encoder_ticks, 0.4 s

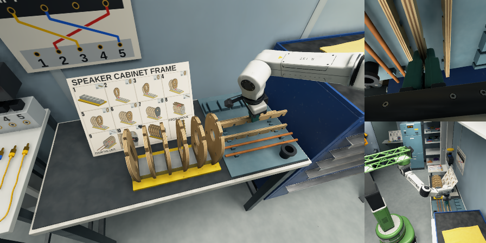R joints 89 79 -109 87 -118 81 -54, 638 -398 84, -15 -30 -94, 86 -50 2, 8. Torso joints 446. Base. Head -44 50. Camera 498 141 626, 46 -45 -77, -69 -72 0
3063,2948,807,3036,705,2966,1435,8,446,0,0,2048,1547,2618

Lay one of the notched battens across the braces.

3149,3039,861,3219,736,3007,1494,0,446,0,0,2048,1548,2618
